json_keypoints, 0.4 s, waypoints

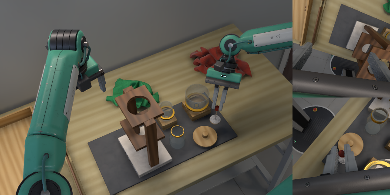R 521 -144 151, -38 53 -75, 81 59 0, 13. L 672 243 356, 0 0 -100, 0 -100 0, 110. Camera 20 429 1179, 52 -31 -79, -58 -81 -6
{"right": {"points": [567.2, -207.9, 241.7, 508.1, -153.4, 151.1, 534.5, -134.3, 151.3]}, "left": {"points": [672.4, 243.1, 476.1, 672.3, 178.2, 356.0, 672.1, 308.2, 356.2]}}

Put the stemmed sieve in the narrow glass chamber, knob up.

{"right": {"points": [648.6, -137.5, 294.0, 600.6, -65.3, 209.8, 627.8, -53.2, 209.9]}, "left": {"points": [673.0, 243.6, 476.2, 672.9, 178.6, 356.2, 672.8, 308.6, 356.2]}}
